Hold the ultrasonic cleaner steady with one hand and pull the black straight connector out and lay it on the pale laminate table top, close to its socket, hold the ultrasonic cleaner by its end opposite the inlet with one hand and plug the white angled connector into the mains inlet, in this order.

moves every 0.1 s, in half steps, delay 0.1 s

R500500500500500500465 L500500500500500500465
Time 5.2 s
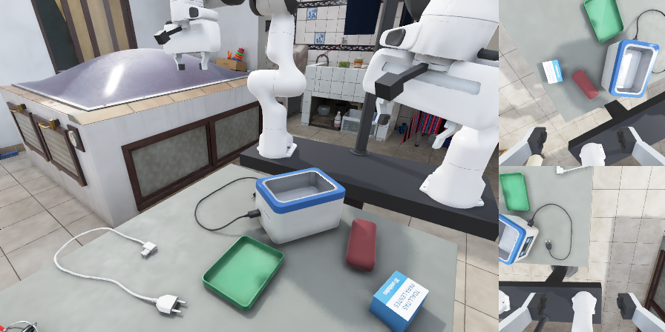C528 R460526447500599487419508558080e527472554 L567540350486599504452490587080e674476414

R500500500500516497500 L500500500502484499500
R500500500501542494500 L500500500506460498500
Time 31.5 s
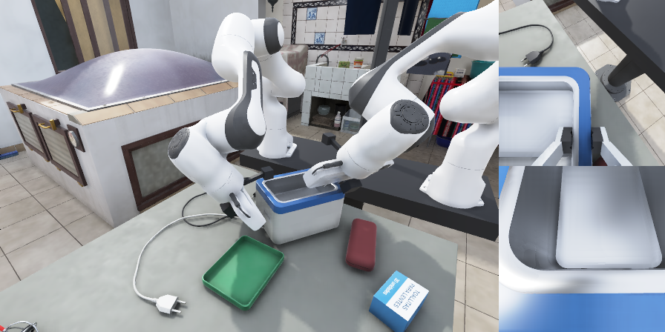C528 R507610387556580521536500407029e502508477 L556593398478580556593500536020e661486400

R502500499502500499516
hold
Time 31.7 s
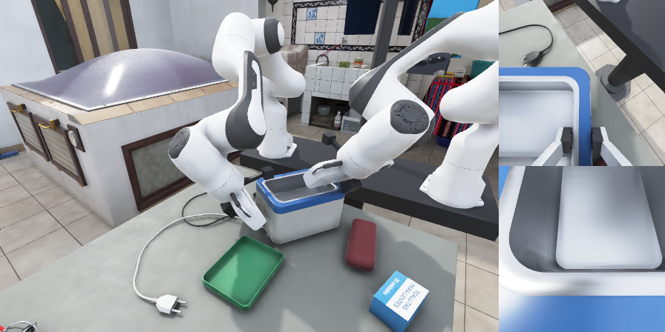C528 R507610387556580522536500407029e502508477 L556593398478580556593500536020e661486400

hold
hold
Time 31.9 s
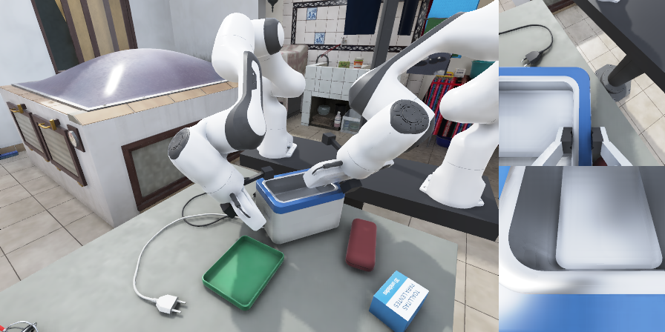C528 R507610387557579522536500407029e502508477 L556593398478580556593500536020e661486400

R500502500
hold
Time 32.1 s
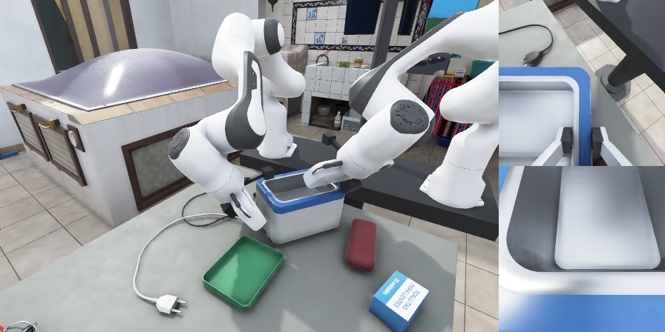C528 R507610387557579522536500407045e502508477 L556593398478580556593500536020e661486400

R500500500
R497492500
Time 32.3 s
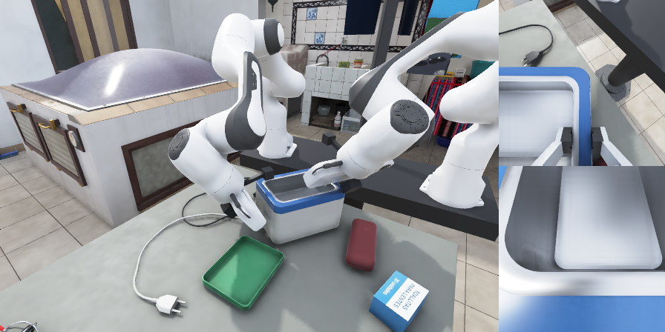C528 R507610387557579522536500407045e502508477 L556593398478580556593500536020e661486400

R493484497500500500460
R485482496500500497460
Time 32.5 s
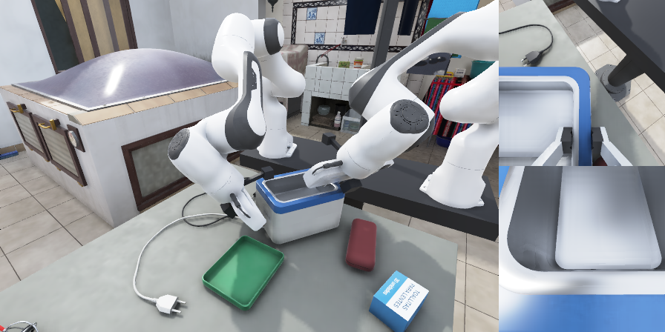C528 R507610387557579522536500407045e502508477 L556593398478580556593500536020e661486400

R477486492502500496460
R466496490503500493500
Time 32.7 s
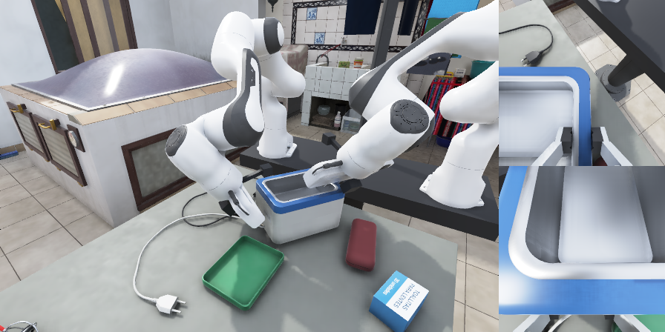C528 R506607387557579522536500407045e502508477 L556593398478580556593500536020e661486400

R463502489503498490500
R467514491503498490472
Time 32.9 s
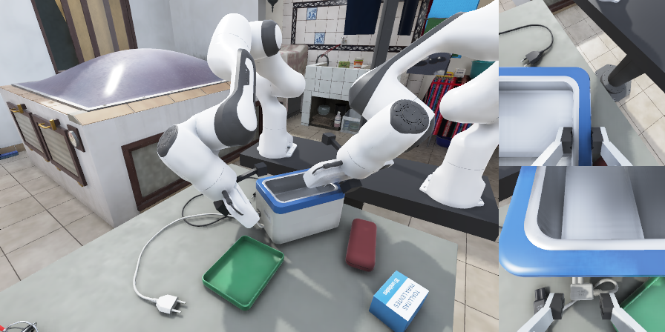C528 R502607385559578523536500407029e500510476 L556593398478580556593500536020e661486400

R478522493
R490526497500500497500
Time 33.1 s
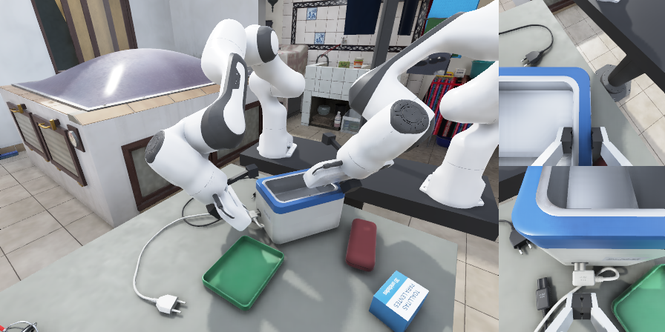C528 R498608384561575524537500407001e497515474 L556593398478580556593500536020e661486400

R496526501
R498516501
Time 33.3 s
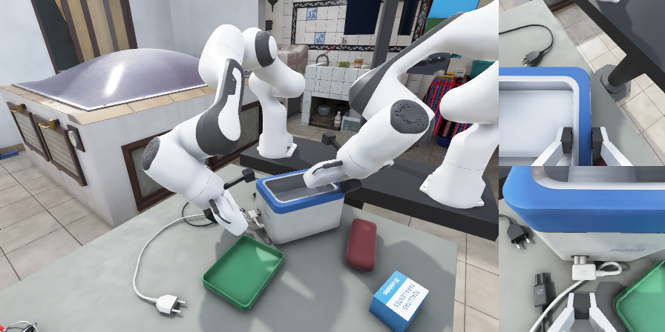C528 R497610384562575525537500407000e497518473 L556593398478580556593500536020e661486400

hold
hold
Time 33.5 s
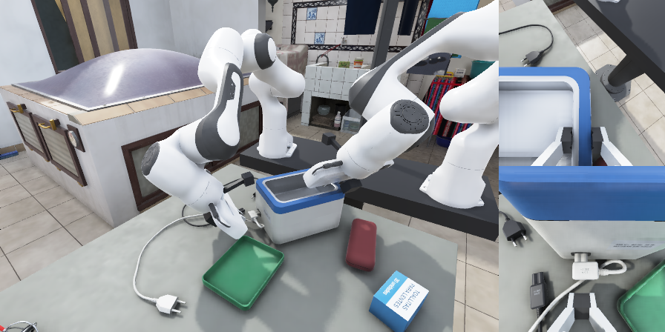C528 R497613384562574525537500407000e496519473 L556593398478580556593500536020e661486400

hold
R508502504
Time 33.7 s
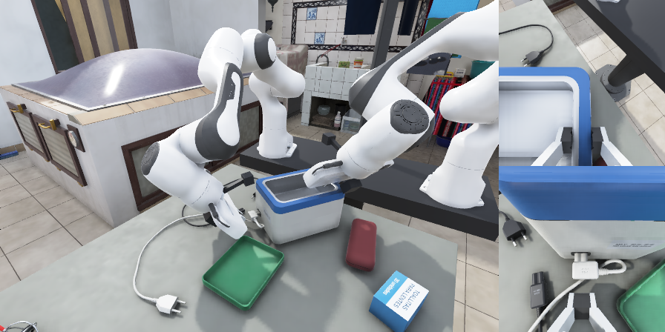C528 R497612384562574525537500407000e496519473 L556593398478580556593500536020e661486400

R516502509
R520500508500502500500
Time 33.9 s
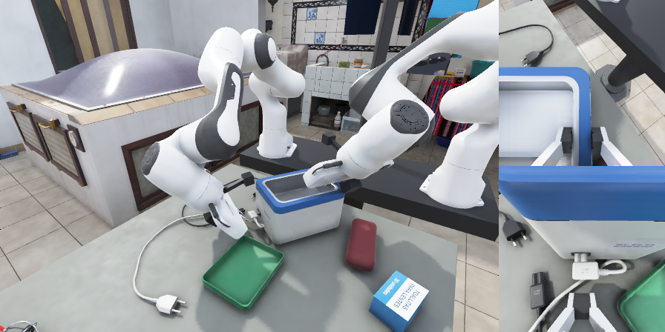C528 R497613385562574525537500407000e496518473 L556593398478580556593500536020e661486400

R517498507
R517498507
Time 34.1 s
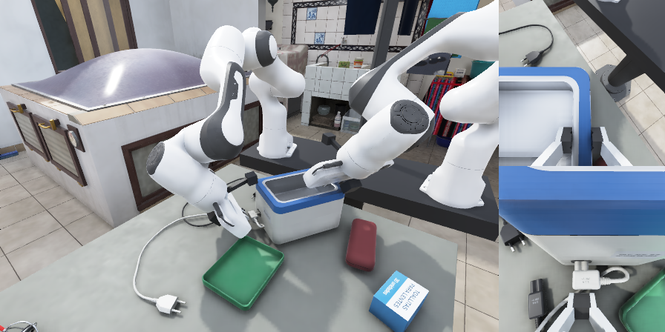C528 R500613385562574524536500407000e497516474 L556593398478580556593500536020e661486400

R522502507
R525500507
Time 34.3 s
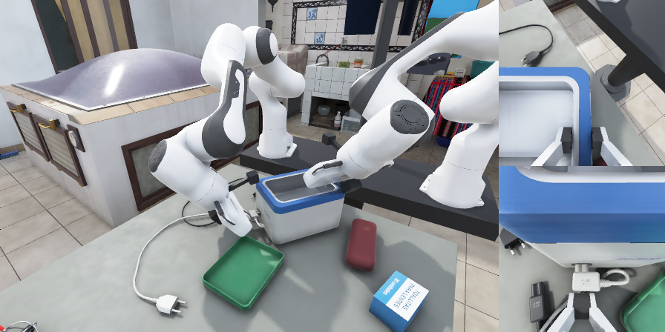C528 R500613386562575524536500407000e497515474 L556593398478580556593500536020e661486400

R527500508
R530500508
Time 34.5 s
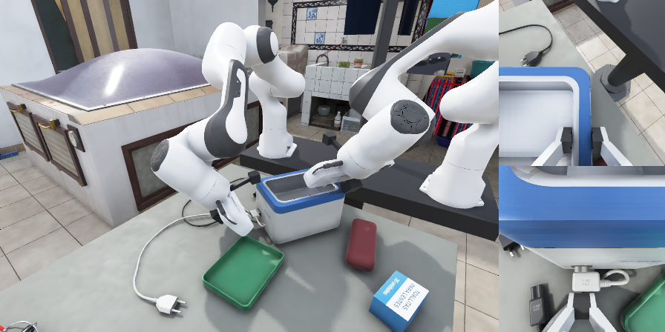C528 R501613387562575523535500406000e498514475 L556593398479580556593500536020e661485400

R533500506e502494503
R531500505
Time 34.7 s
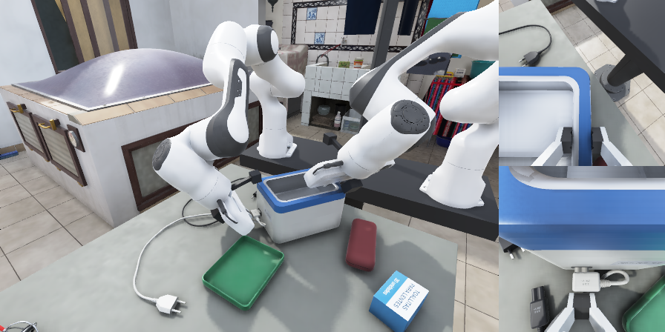C528 R502613387562575523535500406000e498513475 L557593398479580556594500535020e661485400

hold
hold
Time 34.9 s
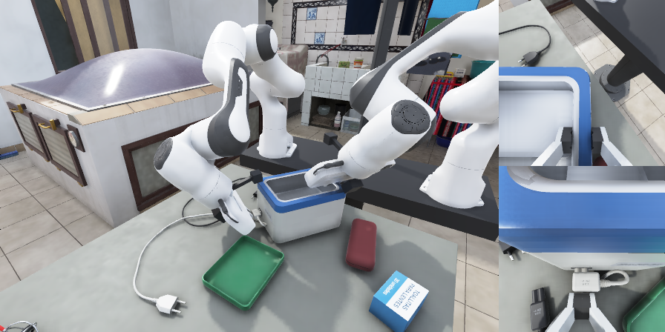C528 R502613387561576523535500406000e497513476 L557593398479580556594500535020e661485400

R529500504
R531500505
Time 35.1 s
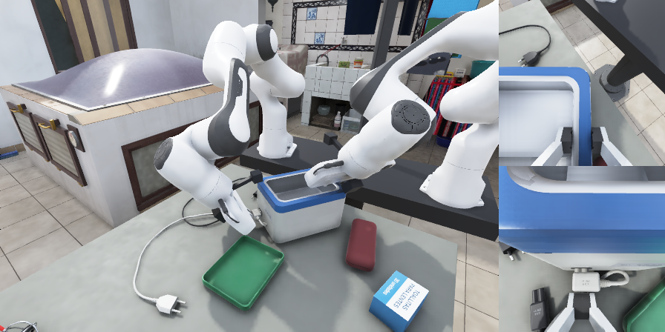C528 R502613387561576523535500406000e497513476 L557593398479580556594500535020e661485400

R533500506
R531500505
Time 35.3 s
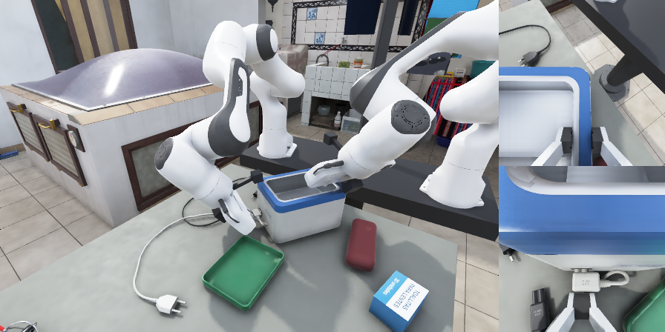C528 R502613387561575523535500406000e498513476 L557593398479580557594500535020e661485400

hold
hold
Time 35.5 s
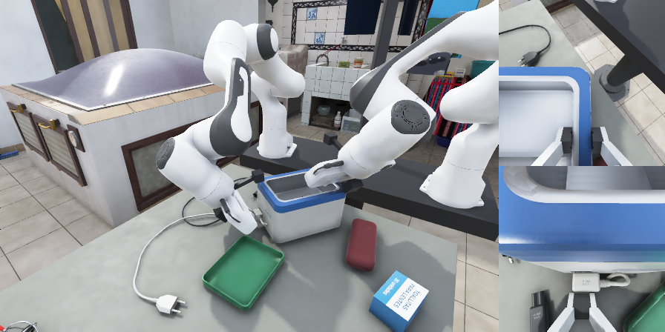C528 R503613388561576523535500406000e498512476 L557593398479580557594500535020e661485400

R517500500
R504498495 L490500497500496500536
R485494489
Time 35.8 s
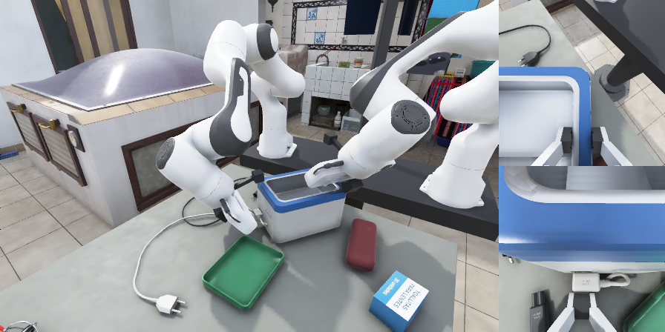C528 R503613388562575523535500406000e498513476 L557593398479580557594499535020e661485400

R466486482502498499540
R450470481500500500540
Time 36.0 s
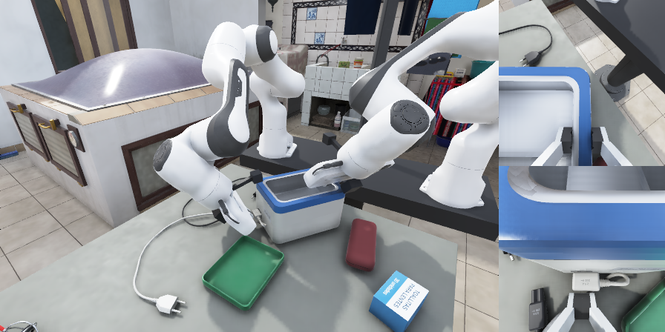C528 R502612386562575524536500407000e497514475 L556593398479580556593500536020e661486400

R447454481500500500540
R450434481500500500540
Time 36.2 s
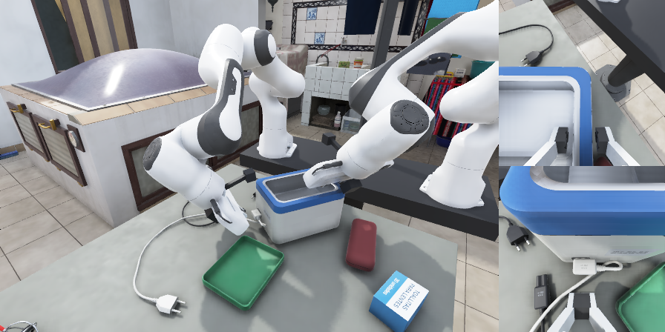C528 R496609384562575524536500407000e496517474 L556593398478580556593500536041e661486400

R453424482500500500540
R458432485500500500540 L500492497
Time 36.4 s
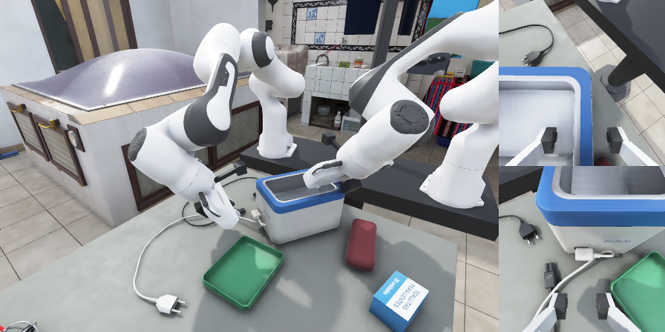C528 R491602382562575524537500407040e495518474 L556593398478580556593500537056e661486400

R470450489 L503480493500500500524
R487476495 L507460483
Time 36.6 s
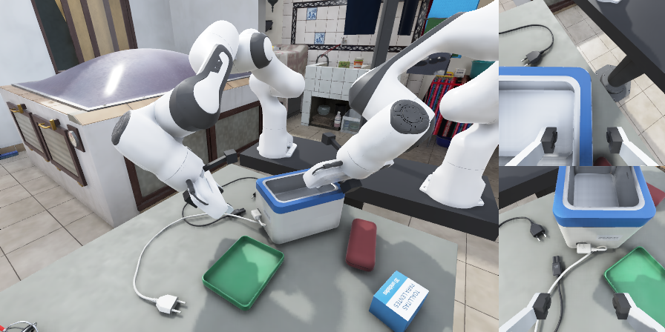C528 R486594381561575524536500407079e494519474 L556593398478580556593500537056e661485400

R497492500500500497500 L510442476
L511424468
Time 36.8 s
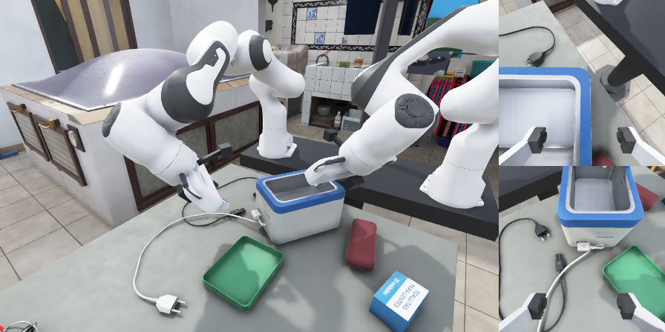C528 R484591380562575524536500407080e493520474 L556589396478580556593500537080e662484402

R500502500 L514416464e522476538
L513424469
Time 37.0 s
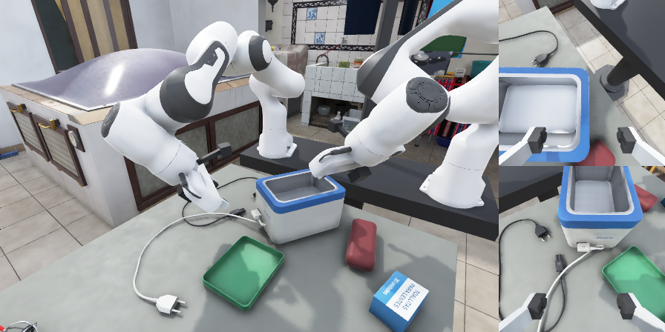C528 R484591380562574524536500407080e493520474 L558581393478580556593500537080e664481407

L510444476
L505470489
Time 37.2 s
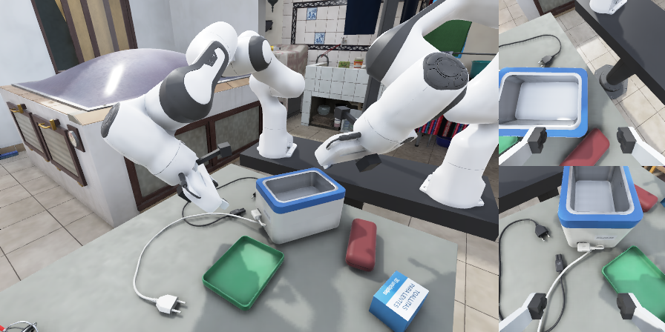C528 R484591380562574524536500407080e493521474 L559572389478580555593500537080e666478411

hold
hold
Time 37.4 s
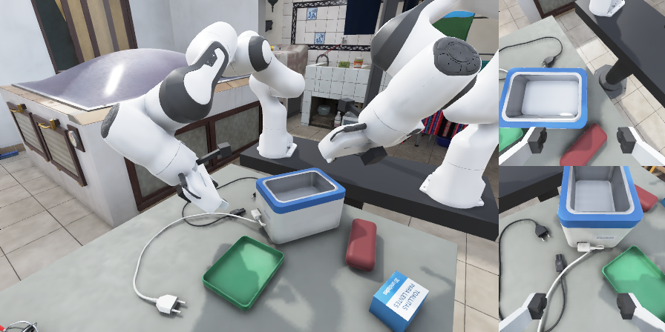C528 R484591380562574524536500407080e493521474 L560568388478580556593500537080e666477413

hold
L500500500
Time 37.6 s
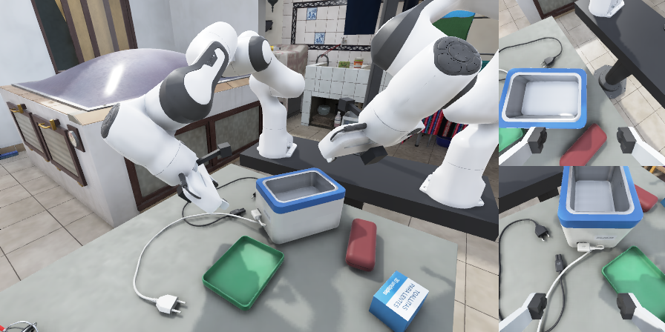C528 R484591380562574524536500407080e493521474 L560568388478580556593500537080e666478413

R500500500
hold
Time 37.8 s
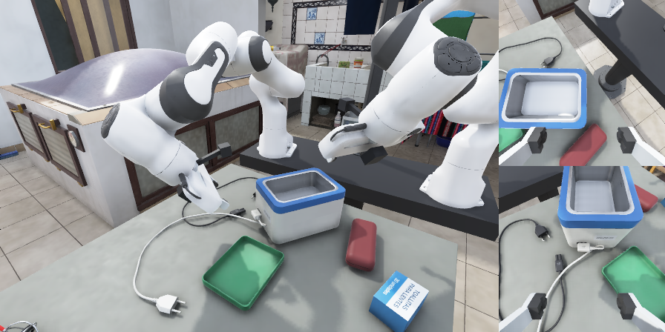C528 R484591380562574524536500407080e493521474 L560568388478580556593500537080e666478413

hold
hold
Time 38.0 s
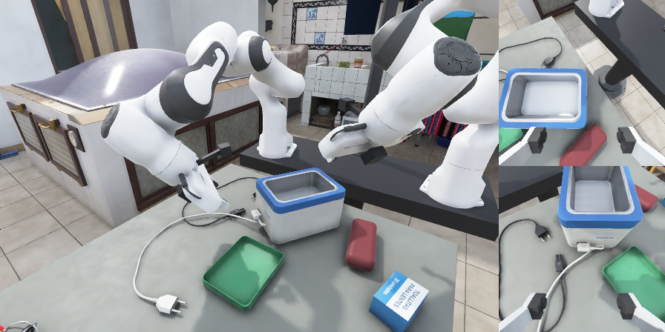C528 R484591380562574524536500407080e493521474 L560568388478580556593500537080e666478412

hold
hold
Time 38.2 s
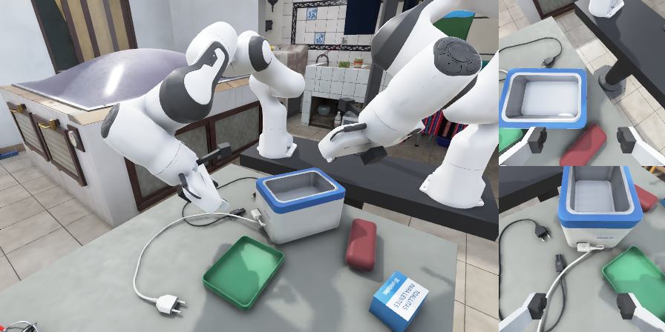C528 R484591380562574524536500407080e493521474 L560568388478580556593500537080e666478412

done
